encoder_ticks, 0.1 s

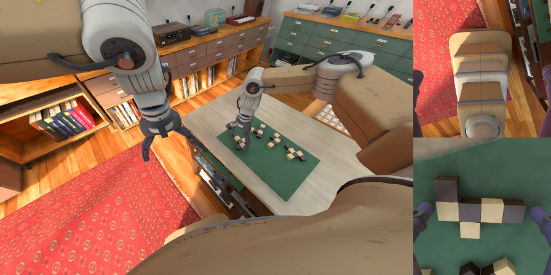R joints 90 37 -110 82 -69 1 134, 436 -342 28, -1 0 -100, 100 2 -1, 106, tips 0 -61 146, 0 61 147. L joints 117 -12 -96 82 -82 26 -86, 347 -26 235, 0 0 -100, 0 -100 0, 126, tips 0 75 146, 0 -74 147. Torso joints 514. Base. Camera 102 -47 579, 58 -21 -79, -36 -93 -1
3067,2471,794,2979,1261,2061,3575,106,0,-61,146,0,61,147,3374,1915,956,2975,1118,2341,1069,126,0,75,146,0,-74,147,514,0,0,2048

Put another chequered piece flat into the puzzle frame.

3067,2472,795,2983,1261,2059,3578,104,0,-59,146,0,59,147,3373,1915,956,2975,1117,2341,1069,126,0,75,146,0,-74,147,514,0,0,2048
